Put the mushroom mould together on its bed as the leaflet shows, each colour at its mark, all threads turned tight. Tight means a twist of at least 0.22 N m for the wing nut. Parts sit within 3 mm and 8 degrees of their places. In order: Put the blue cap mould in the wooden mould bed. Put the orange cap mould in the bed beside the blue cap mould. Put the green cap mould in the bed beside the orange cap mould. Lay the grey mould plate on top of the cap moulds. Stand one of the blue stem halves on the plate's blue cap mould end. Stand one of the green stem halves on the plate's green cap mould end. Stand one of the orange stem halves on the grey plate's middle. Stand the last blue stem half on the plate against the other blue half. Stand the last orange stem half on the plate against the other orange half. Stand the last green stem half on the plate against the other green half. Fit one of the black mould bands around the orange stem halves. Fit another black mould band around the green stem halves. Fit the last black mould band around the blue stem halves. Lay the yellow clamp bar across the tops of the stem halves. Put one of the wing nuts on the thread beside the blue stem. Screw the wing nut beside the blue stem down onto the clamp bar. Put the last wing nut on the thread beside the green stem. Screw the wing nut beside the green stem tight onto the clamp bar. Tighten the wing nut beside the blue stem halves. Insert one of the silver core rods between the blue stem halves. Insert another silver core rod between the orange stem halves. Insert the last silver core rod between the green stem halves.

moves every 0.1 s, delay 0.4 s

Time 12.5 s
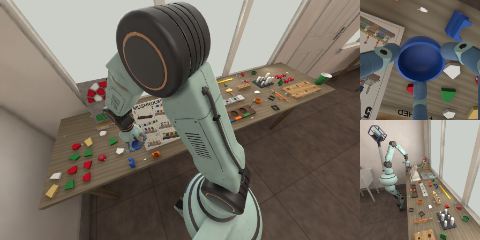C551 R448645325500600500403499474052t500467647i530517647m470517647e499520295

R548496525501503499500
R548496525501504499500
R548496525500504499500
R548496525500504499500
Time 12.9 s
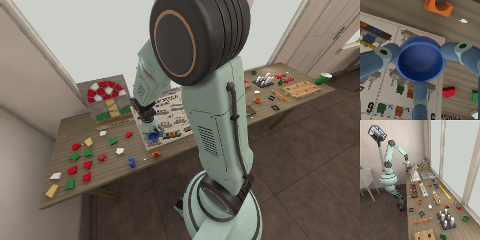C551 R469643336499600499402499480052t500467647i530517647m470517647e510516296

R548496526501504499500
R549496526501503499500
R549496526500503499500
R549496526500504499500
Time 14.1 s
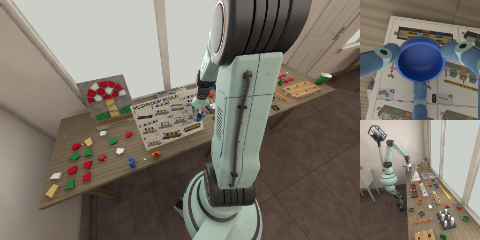C551 R532638369499600500400499497052t500467647i530517647m470517647e530515306

R549496526500504499500
R549497526500504499500
R548499525500503499500
R545507522500503500500
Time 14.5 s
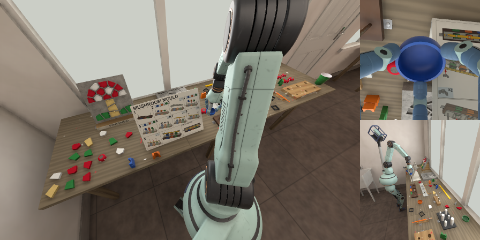C551 R553636380499600500400499502052t500467647i530517647m470517647e537518313

R540519520501503500500
R531534516501503499500
R523545512
R516550509
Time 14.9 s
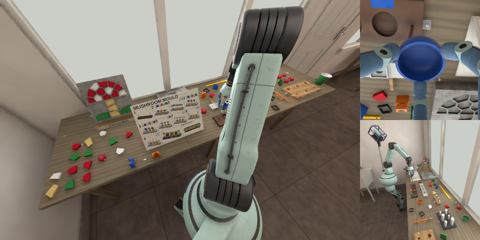C551 R574635392500600499400500507052t500467647i530517647m470517647e547524323

R511547506501501500500
R507538503
R504527503
R502514502
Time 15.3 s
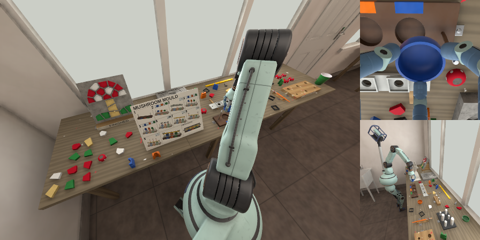C551 R587651398500600499401500511052t500467647i530517647m470517647e557535334

R500504500
hold
hold
hold
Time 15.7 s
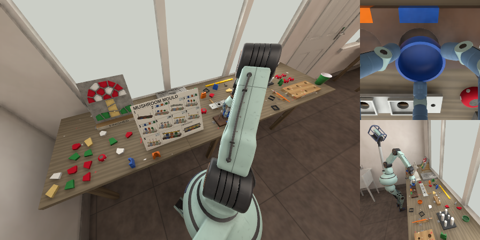C551 R590666400499600500401499512052t500467647i530517647m470517647e561545341

R500502501
R500504501
R500506501
R500506501
R500506501
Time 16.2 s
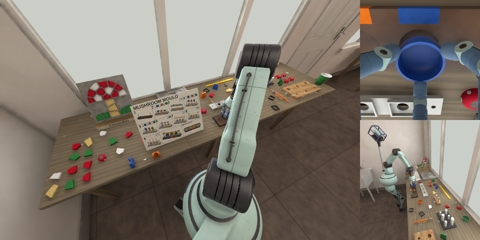C551 R590666400499600500401499512052t500467647i530517647m470517647e562546342

R500505501
R500505501
R500505500
R500506500
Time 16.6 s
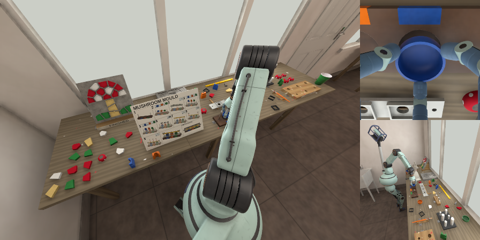C551 R590669400499600500401499512052t500467647i530517647m470517647e562547343

R500506500
R500506500
R500505500
R500503500
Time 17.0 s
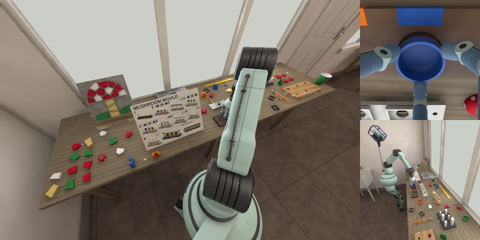C551 R590671401499600500401499512052t500467647i530517647m470517647e562549344

R500501500
hold
hold
Rt500501500i499499500m501499500
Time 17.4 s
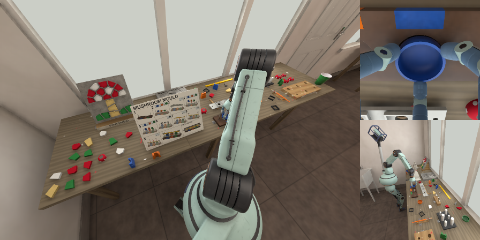C551 R590674401499600500401499512052t500467647i530517647m470517647e563550345

Rt500501500i499500500m501500500
Rt500498500i501501500m499501500
Rt500497500i503502500m497502500
Rt500493499i506503499m494504499
Rt500492499i507504499m493504499
Rt500495499i504502499m496502499
Rt500498500
hold
R500499500
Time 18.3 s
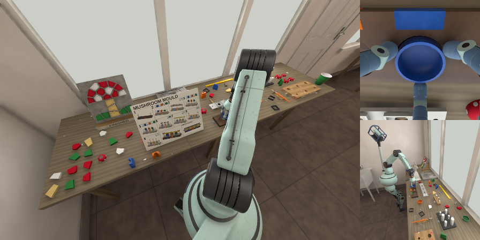C551 R590674401499600500401499512060t500462647i533519647m467520648e563550345

hold
hold
hold
R499490499t500499500m499500500
R496479497
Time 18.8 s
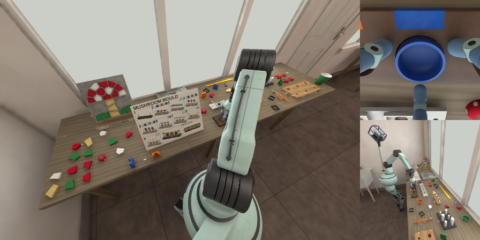C551 R590674401499600500401499512070t500457647i537521646m463522647e563550345

R491467493
R487459490499499499500
R484453487
R482454485500498500500
R475461481500497501500
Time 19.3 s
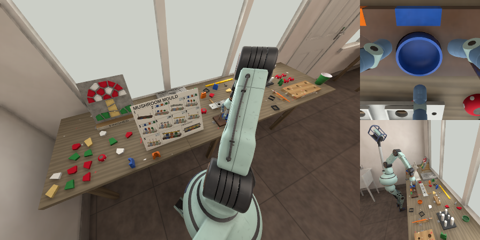C551 R589669400500600500401499512070t500457647i537521646m463522647e561547343

R468471475499497501500
R463484470499497500500
R460495469499497500500
R458500468499496500500
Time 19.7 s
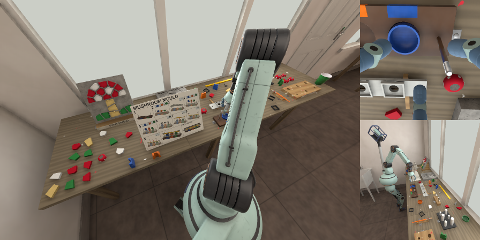C551 R583650395501600501400501510070t500456646i537521646m462522647e555533332

R458501467500496501500
R458501466500497501500
R458501467499497501500
R458501467499496501500
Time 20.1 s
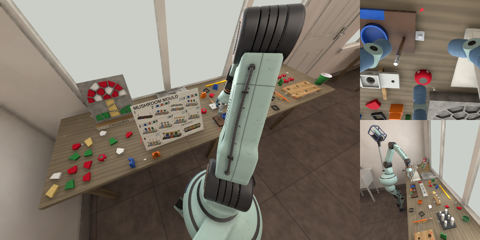C551 R567642382501600500400501505071t500456646i537521646m462522647e545522320

R458501467499496500500
R459501468500496500500
R463500470500497501500
R470500476499498501500
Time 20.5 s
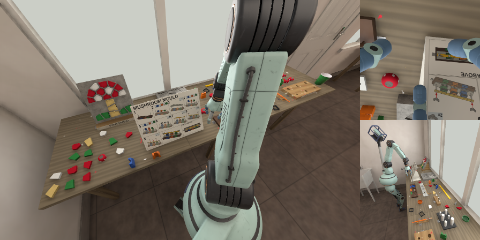C551 R549642367500600500400500500071t500456646i537521646m462522647e536516309

R479501484499498501500
R489501492
R496500498
hold
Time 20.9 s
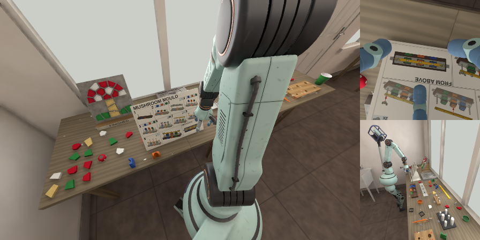C551 R532643353501600501400501494071t500456646i537521646m462522647e530512298

hold
hold
B500498498
B500494495
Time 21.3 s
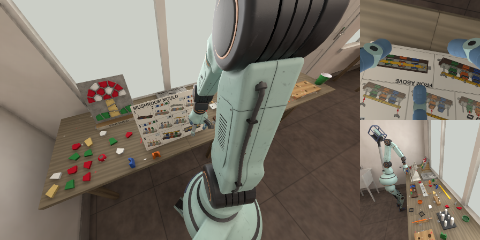C551 R526643348500600500400500492071t500456646i537521646m462522647e529511295

B499489491
B499484487
B499480483
R501500500 B499476480
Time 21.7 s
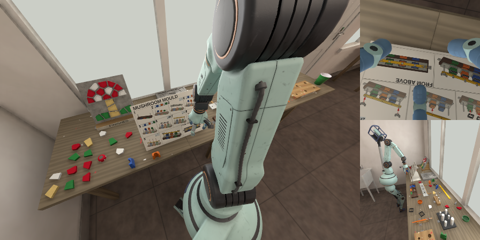C551 R526643349500600500400500493071t500456646i537521646m462522647e529511295

B498473477
B498470475
B498468473
B498465471
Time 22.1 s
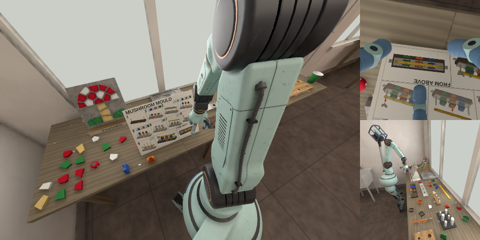C551 R526643349500600500400500493071t500456646i537521646m462522647e528511295

B498463469
B497463469
B497462468
B497463468
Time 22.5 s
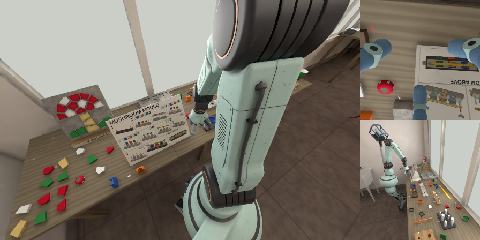C551 R526643348500600500400500493071t500456646i537521646m462522647e527511294

B498464469
B498464470
B498466472
B498469474
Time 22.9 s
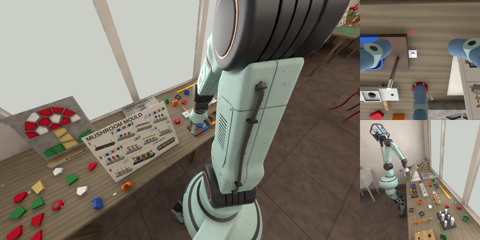C551 R526643348500600500400500493071t500456646i537521646m462522647e527511294

B498472476
B498475479
B499479482
B499482485
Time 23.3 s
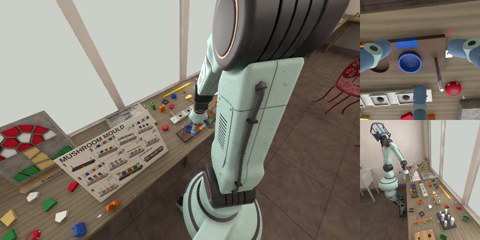C551 R526643348500600500400500493071t500456646i537521646m462522647e527511293

B499487489
B499492493
B500496496
hold
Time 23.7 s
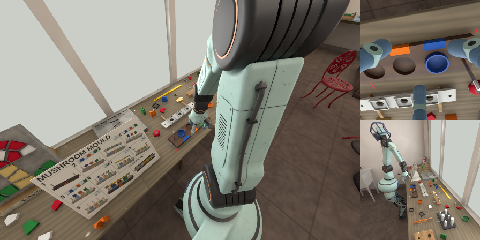C551 R526643348500600500400500493071t500456646i537521646m462522647e528511294

B501498500
B501495501
B501493500
B501491500
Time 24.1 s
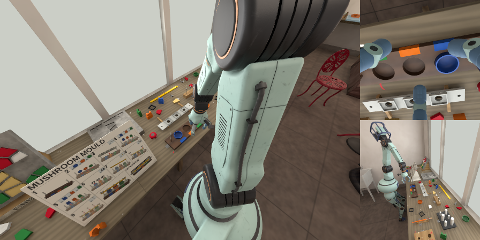C551 R526643348500600500400500493071t500456646i537521646m462522647e529511295

B502488500
B502486500
B502484500
B503483500
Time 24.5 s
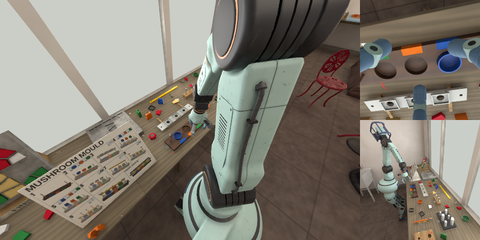C551 R526643348500600500400500493071t500456646i537521646m462522647e528511295

B503481500
B503479500
B504476500
B504475500
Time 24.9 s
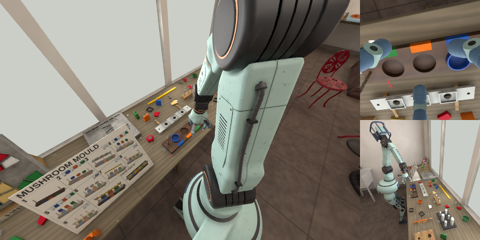C551 R526643348500600500400500493071t500456646i537521646m462522647e528511294

B504473501
B504472501
B505471500
B505469500
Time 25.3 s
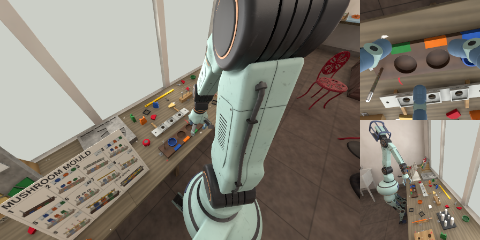C551 R526643348500600500400500493071t500456646i537521646m462522647e528511294

B505467500
B505466500
B505465500
B506464500
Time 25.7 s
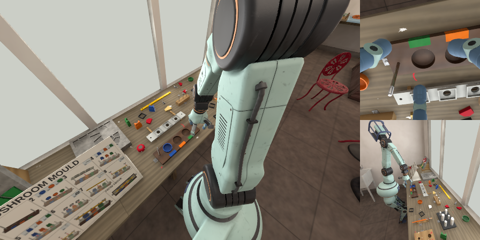C551 R526643348500600500400500493071t500456646i537521646m462522647e528511294

B506463500
B506462500
B506462501
B506461501
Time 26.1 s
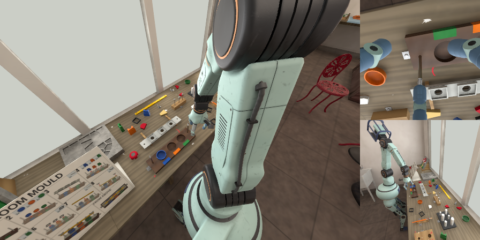C551 R526643348500600500400500493071t500456646i537521646m462522647e528511294

B506460500
B506459500
B506459500
B506460500
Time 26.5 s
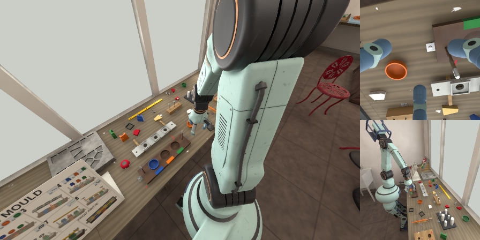C551 R526643348500600500400500493071t500456646i537521646m462522647e528511294

B506460500
B507460501
B507460501
B506460500
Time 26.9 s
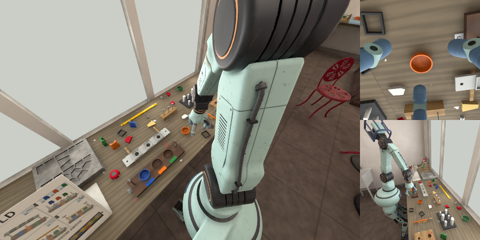C551 R526643348500600500400500493071t500456646i537521646m462522647e527511293

B506461500
B506462500
B506463500
B506463500
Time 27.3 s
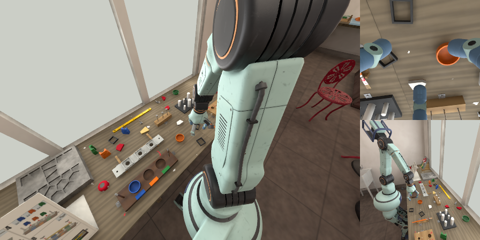C551 R526643348500600500400500493071t500456646i537521646m462522647e528511293

B505463500
B505465500
B505466501
B505467501
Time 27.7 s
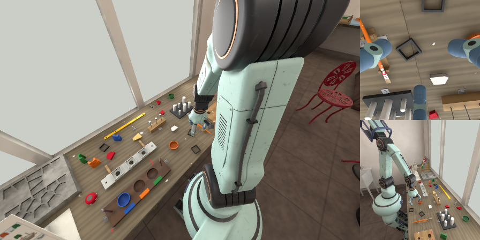C551 R526643348500600500400500493071t500456646i537521646m462522647e528511294

B505469500
B505470500
B505471500
B504473500
